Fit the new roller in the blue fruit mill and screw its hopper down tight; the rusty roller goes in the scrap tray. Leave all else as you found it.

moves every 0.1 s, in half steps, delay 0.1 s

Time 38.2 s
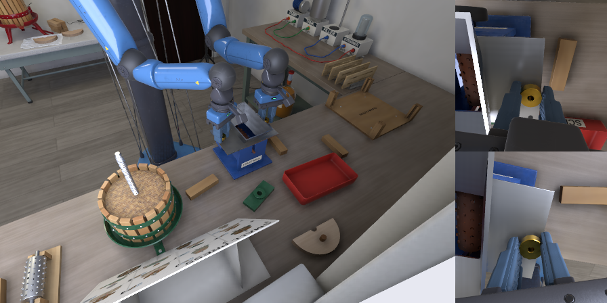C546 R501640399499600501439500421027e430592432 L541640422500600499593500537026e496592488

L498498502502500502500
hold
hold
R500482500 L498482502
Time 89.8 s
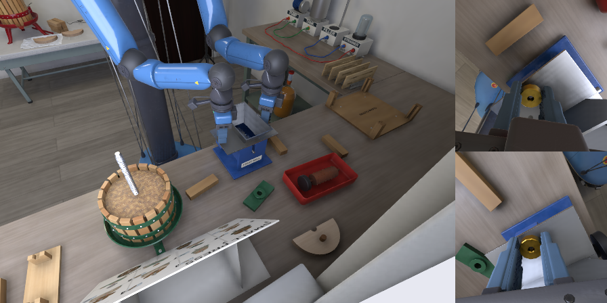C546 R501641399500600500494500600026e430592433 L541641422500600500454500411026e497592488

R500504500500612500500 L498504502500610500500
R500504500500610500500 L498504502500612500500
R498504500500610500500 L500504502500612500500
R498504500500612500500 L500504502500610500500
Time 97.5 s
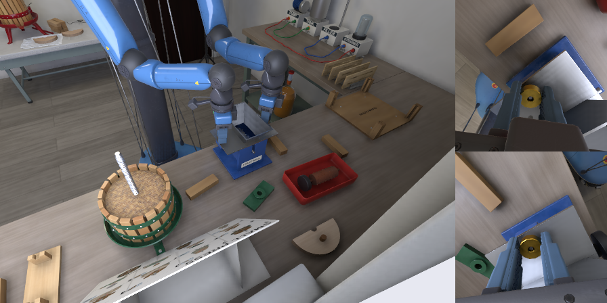C546 R501641399500600500495500600027e430592433 L542641422500600500454500411026e497592488

R498500500500610500500 L498500502500608500500
R498500500500610500500 L498500502500608500500
R498500500500610500500 L498500502500610500500
R498500500500610500500 L498500502500610500500
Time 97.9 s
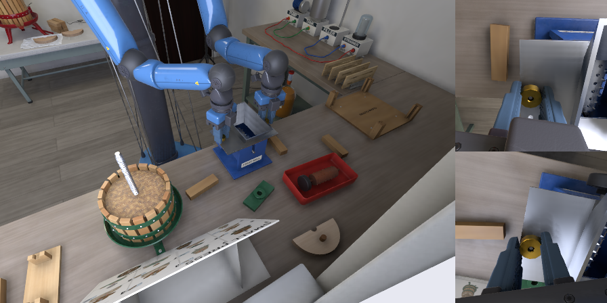C546 R501641399500600500570500571027e430592433 L542641422500600500403500474026e497592488

R498500500500610500500 L500500502500610500500
R498500500500608500500 L500500502500610500500
R498500500500608500500 L500500502500608500500
R498500500500610500500 L500500502500608500500
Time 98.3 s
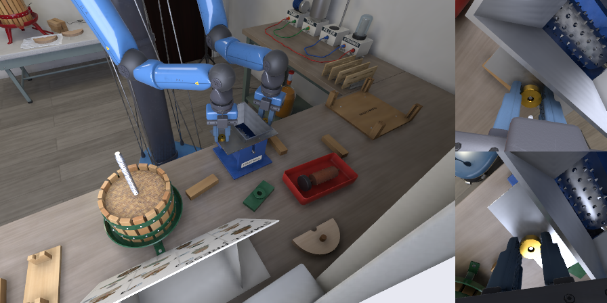C546 R501641399500600500600500496027e430592433 L541641422500600500416500555026e497592488

R498500500500610500500 L500500502500610500500
R498500500500610500500 L500500502500610500500
R498500500500610500500 L500500502500608500500
R498500500500608500500 L500500502500608500500
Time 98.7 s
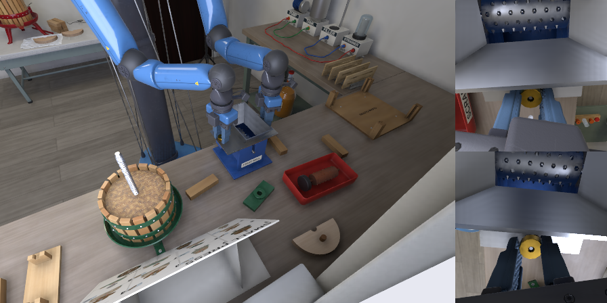C546 R501641399500600500564500423027e430592433 L541641422500600500484500599026e497592488

R500500500500610500500 L500500502500610500500
R500500500500602500500 L500500500500602500500
R500500500500564500500 L500498500500564500500
hold
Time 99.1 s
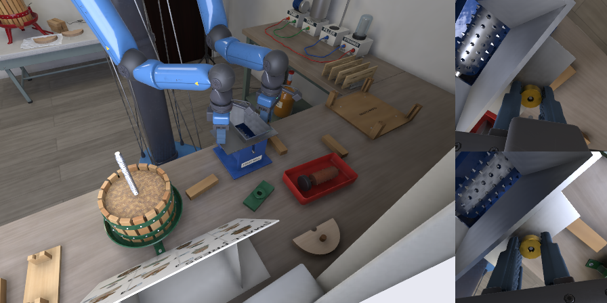C546 R501641399500600500489500401027e430592433 L541641422500600500560500580026e497592488

hold
hold
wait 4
R500500500500500500510 L500496500500500500510
R500500500500500500508 L500496500500500500508
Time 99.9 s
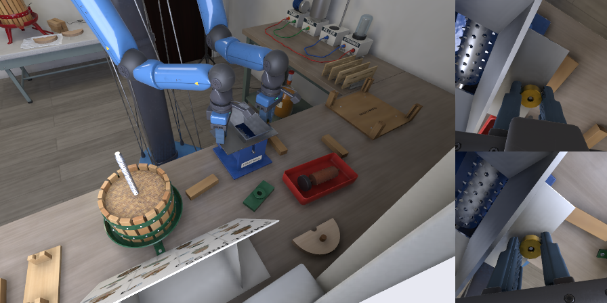C546 R501641399500600500480500402027e430592433 L541641422500600500568500574026e497592488

hold
hold
hold
L498500502
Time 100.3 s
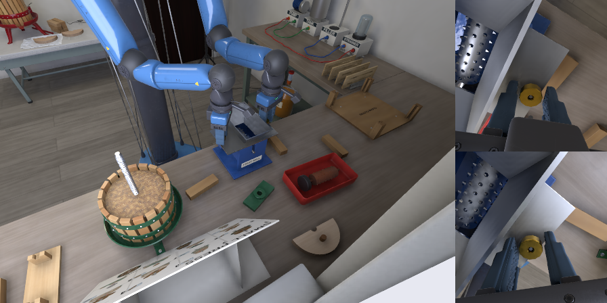C546 R501641399500600500480500402035e430592433 L542641422500600500568500574034e497592488

R498500500500476500500 L498502502500476500500
R498500500500432500500 L500500500500432500500
R500498500500402500500 L500500500500402500500
R500498500500392500500 L500500500500392500500
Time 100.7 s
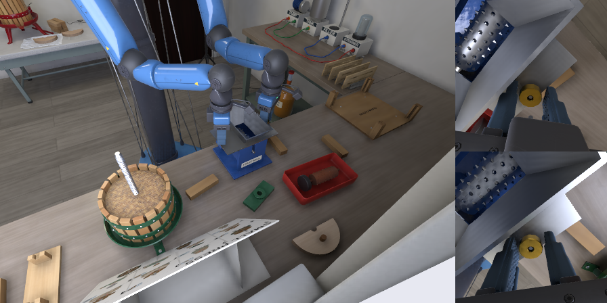C546 R501641399500600500513500401035e430592433 L542641422500600500539500592034e497592488

R500500502500390500500 L498500500500390500500
R500500502500390500500 L498498500500390500500
R500500500500390500500 L500500502502390500500
R500498500500390500500 L500500502502390500500
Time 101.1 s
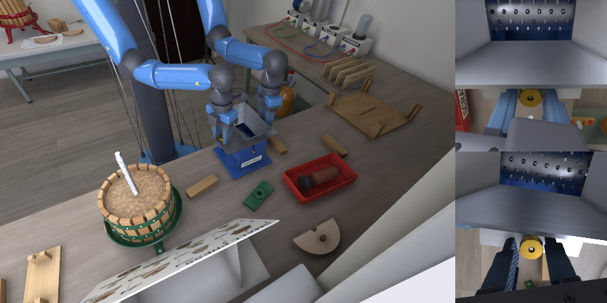C546 R501641399500600500582500443035e430592433 L541641422500600500458500591034e497592488

R500498500500392500500 L500500500500392500500
R500500500500392500500 L500498500500392500500
R498500500500390500500 L500498500500390500500
R498500500500390500500 L500500500500390500500
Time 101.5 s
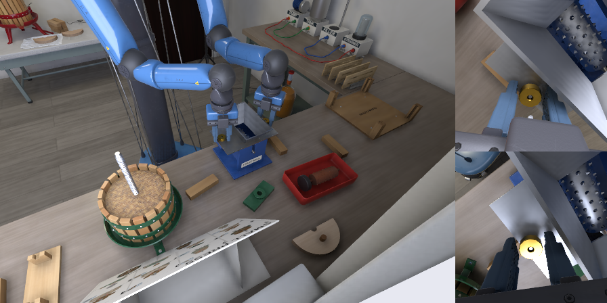C546 R501641399500600500597500523035e430592433 L541641422500600500405500530034e497592488

R500500500500390500500 L500500500500392500500
R500500500500392500500 L500498500500392500500
R500498500500392500500 L500498500500390500500
R500498500500390500500 L500500500500390500500
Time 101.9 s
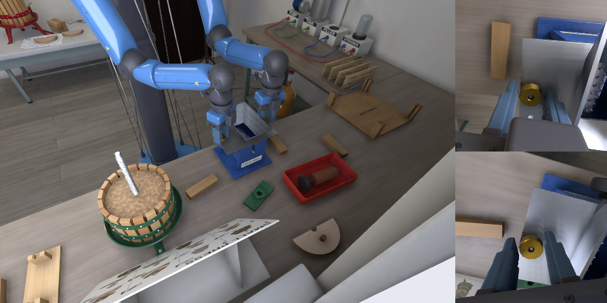C546 R501641399500600500549500587035e430592433 L541641422500600500413500450034e497592488

R500500500500390500500 L500500500500390500500
R500500500500390500500 L498500500500390500500
R500500500500390500500 L498500500500392500500
R500500502500392500500 L500500500500392500500
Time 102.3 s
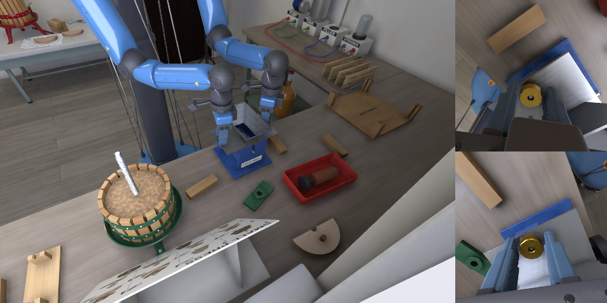C546 R501641399500600500468500595035e430592433 L541641422500600500479500402034e497592488

R498498502500392500500 L500498500500390500500
R498498500500390500500 L500498500500390500500
R500500500500390500500 L500500502500392500500
R500500500500392500500 L500500502500392500500
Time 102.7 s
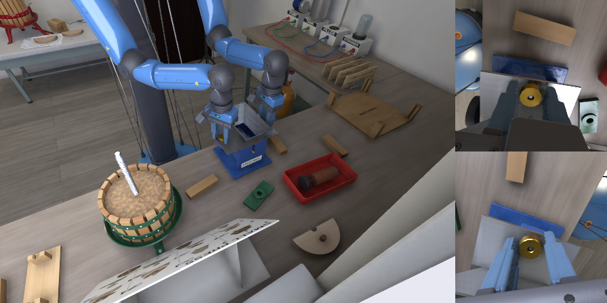C546 R501641399500600500408500540035e430592433 L541641422499600500558500419034e497592488

R500500500500390498500 L500500500500390500500
R500498500500390498500 L498500500500390500500
R500500500500392500500 L498498500500390500500
R500500500500392500500 L500498500500390500500
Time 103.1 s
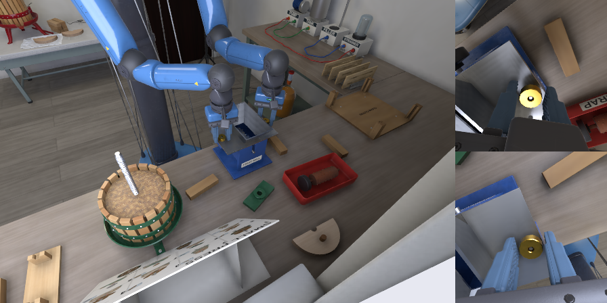C546 R501641399500600500409500459035e429592433 L541641422499600500599501488034e497592488

R498500500500414500500 L500500500500416500500
R500498500500458500500 L500500500500460500500
hold
hold
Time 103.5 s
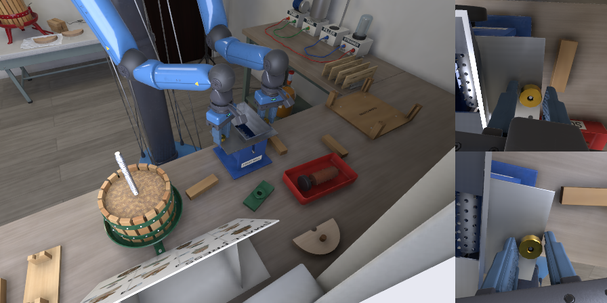C546 R501641399500600501439500421035e430592433 L541641422500600499593501537034e497592488

R498500502500502500466 L500500500502500500466
hold
R500500500
hold
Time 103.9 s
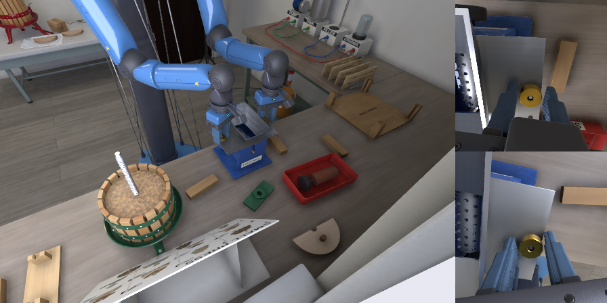C546 R501641399500600501439500421035e430592433 L541641422500600500593500537034e497592488

hold
hold
R500498500500524500500 L500498500498526500500
R500498500500568500500 L500498500498570500500
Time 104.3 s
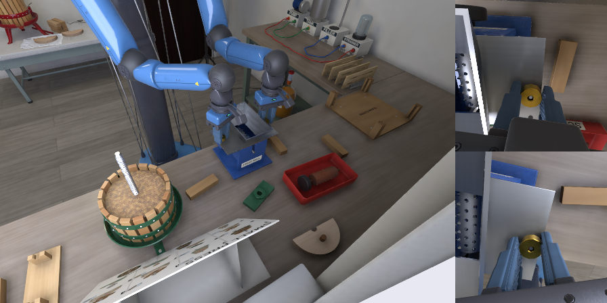C546 R501641399500600501437500423027e430592433 L541641422500600500594500534027e497592488

R500500500500600500500 L498498500500600500500
R500498500500608500500 L498498500500608500500
R500498500500610500500 L498498500500610500500
R500498500500610500500 L498498500500610500500
